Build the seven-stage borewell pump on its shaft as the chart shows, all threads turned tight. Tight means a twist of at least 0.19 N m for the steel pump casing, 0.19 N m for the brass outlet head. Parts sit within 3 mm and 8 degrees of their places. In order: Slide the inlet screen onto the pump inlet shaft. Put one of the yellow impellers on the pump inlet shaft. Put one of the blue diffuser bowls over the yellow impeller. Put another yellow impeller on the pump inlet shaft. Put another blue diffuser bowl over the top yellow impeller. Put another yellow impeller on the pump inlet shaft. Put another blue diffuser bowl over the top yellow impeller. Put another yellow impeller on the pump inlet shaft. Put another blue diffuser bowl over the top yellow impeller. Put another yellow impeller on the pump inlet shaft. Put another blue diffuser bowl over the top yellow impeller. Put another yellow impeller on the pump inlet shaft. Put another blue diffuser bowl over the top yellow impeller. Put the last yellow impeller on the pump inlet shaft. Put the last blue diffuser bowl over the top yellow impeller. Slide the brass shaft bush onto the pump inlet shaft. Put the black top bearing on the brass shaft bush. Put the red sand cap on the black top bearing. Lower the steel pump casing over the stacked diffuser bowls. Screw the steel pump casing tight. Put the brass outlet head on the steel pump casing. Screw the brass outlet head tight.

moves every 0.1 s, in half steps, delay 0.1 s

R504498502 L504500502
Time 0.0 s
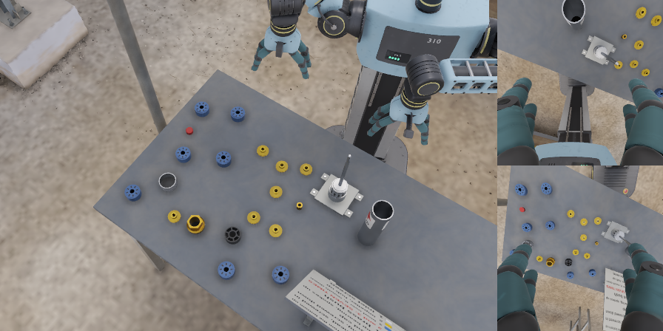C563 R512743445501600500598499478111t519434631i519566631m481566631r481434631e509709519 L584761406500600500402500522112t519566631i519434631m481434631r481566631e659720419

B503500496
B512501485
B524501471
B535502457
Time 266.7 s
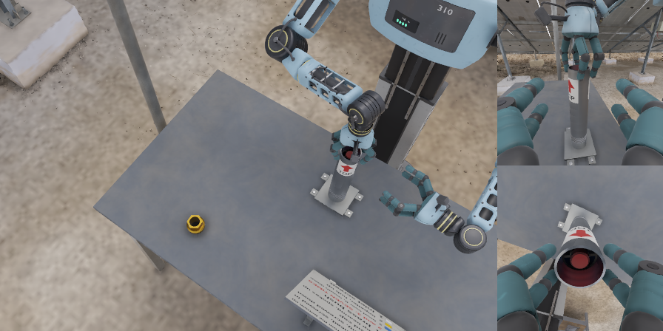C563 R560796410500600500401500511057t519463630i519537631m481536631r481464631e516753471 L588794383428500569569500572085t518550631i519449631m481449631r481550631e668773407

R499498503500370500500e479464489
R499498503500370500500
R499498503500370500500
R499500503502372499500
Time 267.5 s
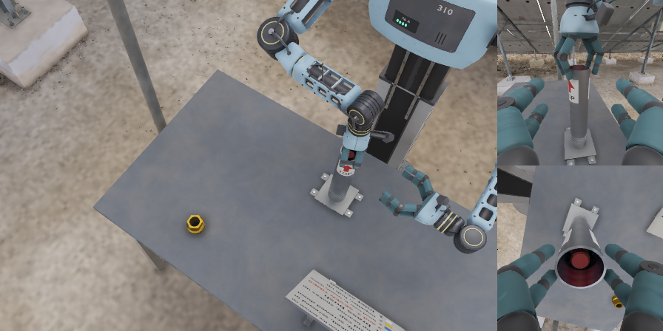C563 R560796410500600500487500401059t518462631i519538631m481538631r481462631e510743468 L588794383428500569569500572085t518550631i519449631m481449631r481550631e668773407

R499498503500370500500
R499498503500370500500
R499498503500370500500
R501498502500372500500
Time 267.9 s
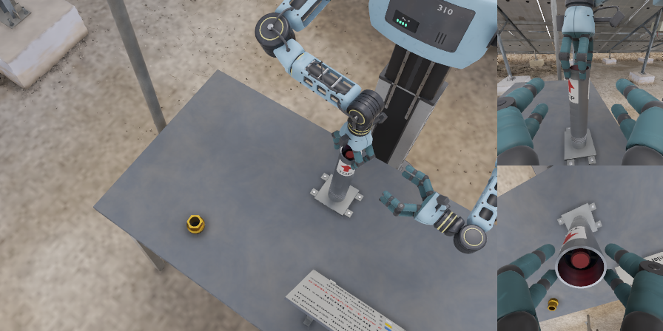C563 R560796410500600500561500421059t518462631i519538631m481538631r481462631e508738466 L588794383428500569569500572085t518550631i519449631m481449631r481550631e668773407

R501498502500372500500
R502500503500370500500e497472488
R499500503500370500500
R499498503500370500500
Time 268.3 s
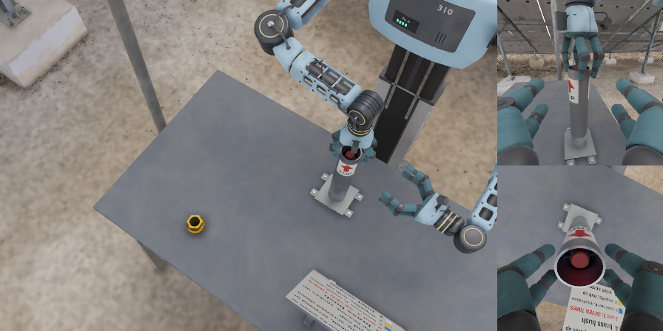C563 R560796410500600500599500486059t518462631i519538631m481538631r481462631e508734465 L588794383428500569569500572085t518550631i519449631m481449631r481550631e668773407

R499498503500370500500
R499498503500370500500
R500500504500370500500
R500498504500372500500
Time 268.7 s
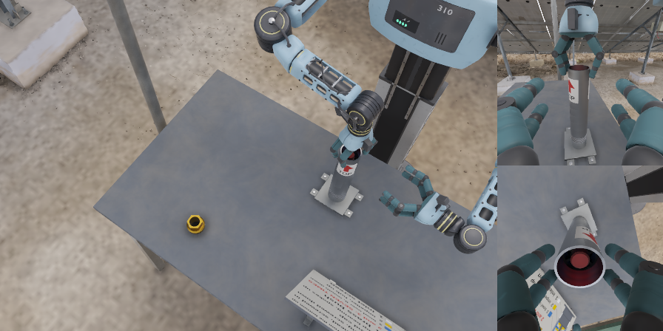C563 R560796409501600500586499552059t518462631i519538631m481538631r481462631e507730464 L588794383428500569569500572085t518550631i519449631m481449631r481550631e668773407

R499498503498372501500
R499498503498370501500
R499498503500372500500e500478493
R500500504500388500500
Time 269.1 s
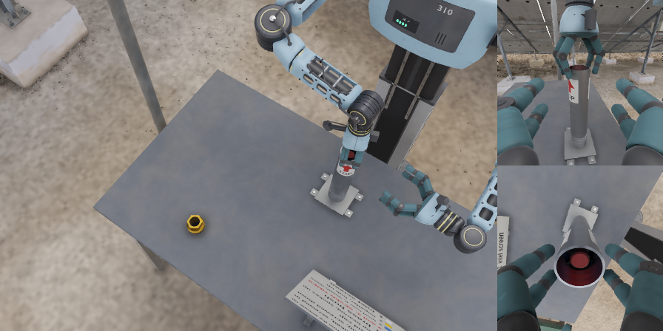C563 R560795410500600500516500599059t518462631i519538631m481538631r481462631e507728463 L588794383428500569569500572085t518550631i519449631m481449631r481550631e668773407

R499498503500410500500
R499498503500444500500
hold
hold
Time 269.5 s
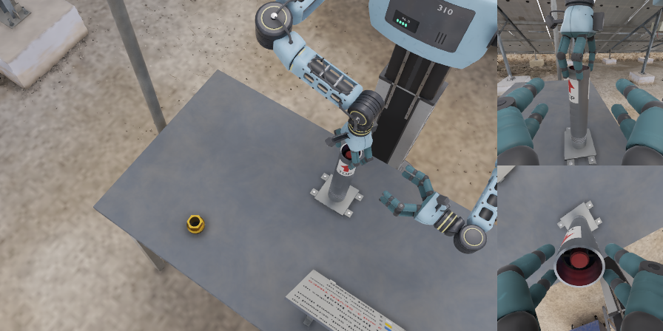C563 R560795410500600501459499591059t518462631i519538631m481538631r481462631e507725462 L588794383428500569569500572085t518550631i519449631m481449631r481550631e668773407

hold
hold
R499500503500502500500t500505500i500495500m500495500r500505500
R499500503500506500500
R499500503500518500500t500505500i500495500m500495500r500505500
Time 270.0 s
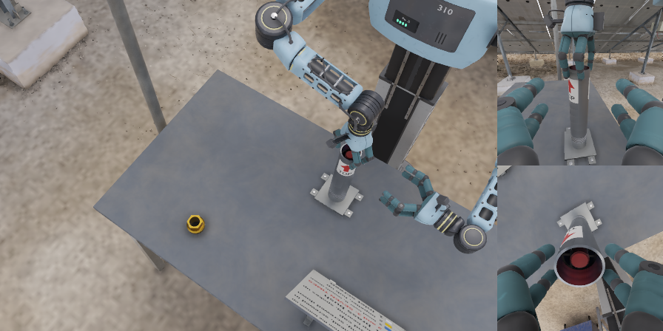C563 R560795410500600501456499590058t518463631i519537631m481537631r481463631e507725462 L588794383428500569569500572085t518550631i519449631m481449631r481550631e668773407

R500500504498538501500t500505500i500495500m500495500r500505500
R500500504498570501500t500505500i500495500m500495500r500505500
R500500504500602500500t500501500m500495500
R499500503500622500500t500506499i500492499m500492499r500508499e501512502
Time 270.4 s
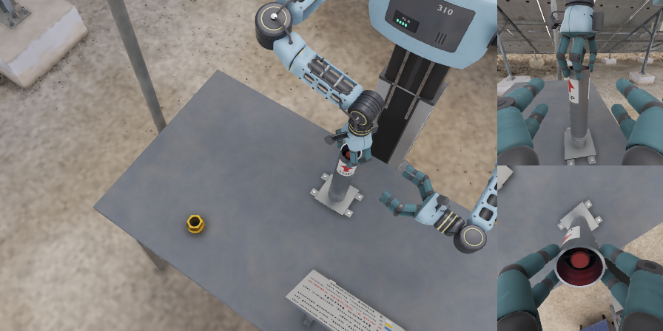C563 R560796410500600500476500597047t518468631i519532631m481532631r481468631e507726462 L588794383428500569569500572085t518550631i519449631m481449631r481550631e668773407

R499500503500630500500t500512497i500483496m500484496r500517496
R499500503500630500500t500518495i500475493m500476493r500525493
R500498504500632500500
R500498504500632500500
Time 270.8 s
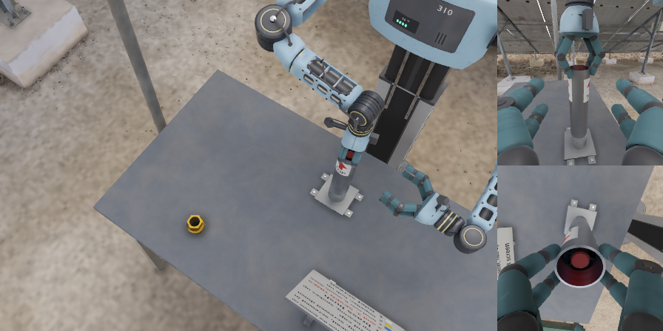C563 R560796409500600501548500588043t519470631i519530631m481529631r481470631e507728463 L588794383428500569569500572085t518550631i519449631m481449631r481550631e668773407

R500498504500632500500t500515496i500477493m500478494r500522493
R500498504500630500500t500514497i500478494m500479495r500521494
R500498504500632500500i500479494m500480495e502516506
R500498504498632501500t499513497
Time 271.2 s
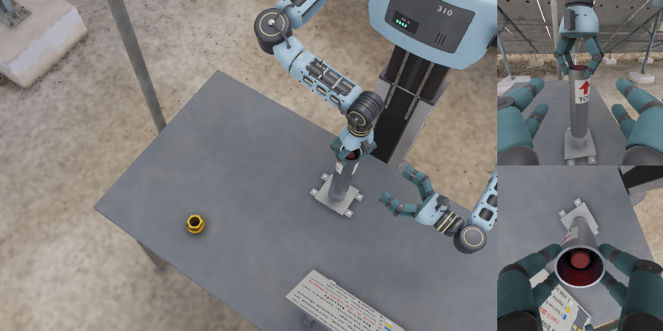C563 R560796409500600501596499528042t519471631i519529631m481529631r481471631e508732464 L588794383428500569569500572085t518550631i519449631m481449631r481550631e668773407

R500498504500632500500m500481495r500520495
R500498504500630500500i500480494
R500498504500630500500
R500498504500632500500
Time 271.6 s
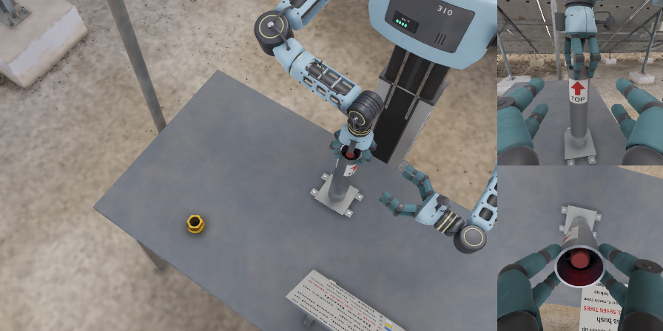C563 R560796409501600500587500451043t519471631i519530631m481529631r481471631e508736466 L588794383428500569569500572085t518550631i519449631m481449631r481550631e668773407

R500498504500632500500e506520506
R500498504500632500500
R500498504500632500500
R500498504500632500500
